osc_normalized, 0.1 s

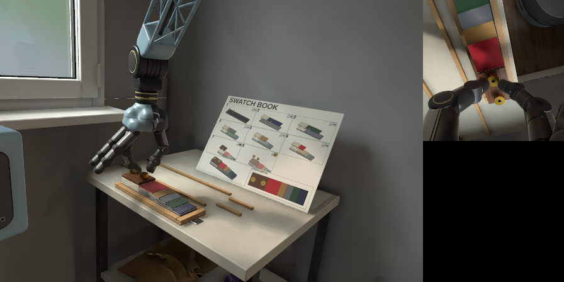R 639 214 880, 0 0 -100, -89 46 0, 13, tips 0 -19 176, 30 125 157, 0 17 178, -30 125 157. Camera 70 -338 1158, 83 50 -24, 53 -84 9

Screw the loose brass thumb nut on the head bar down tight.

[-0.001, -0.004, 0.001, 0.001, 0.001, 0.270, 0.83, 0.000, 0.000, 0.000, 0.000, 0.000, 0.000, 0.000, 0.000, 0.000, 0.000, 0.000, 0.000]
